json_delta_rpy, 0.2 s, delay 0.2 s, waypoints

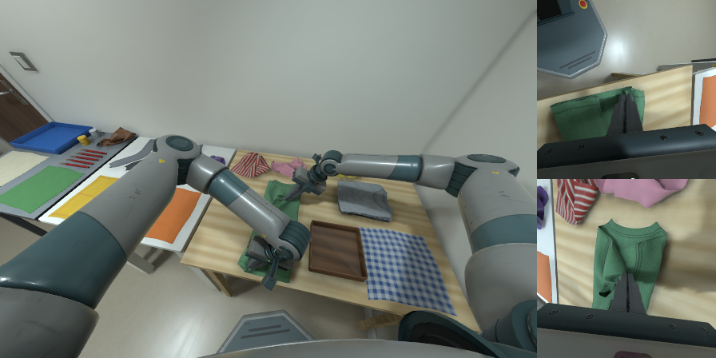R 600 -152 32, 15 47 -87, -27 -82 -50, 2. L 342 19 29, 13 40 -90, 28 86 43, 2. Base. Camera 135 -11 661, 68 -8 -73, -11 -99 0

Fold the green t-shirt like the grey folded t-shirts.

{"right": {"position": {"x": 0.0, "y": -0.1, "z": 0.0}, "rotation": {"roll": 0.1, "pitch": 0.0, "yaw": 0.0}, "grip": 0.02}, "left": {"position": {"x": -7.6, "y": -21.4, "z": 5.1}, "rotation": {"roll": -0.6, "pitch": 0.2, "yaw": 0.0}}, "base": {"forward": 0.1, "left": 0.0, "turn_left": 0.0}}
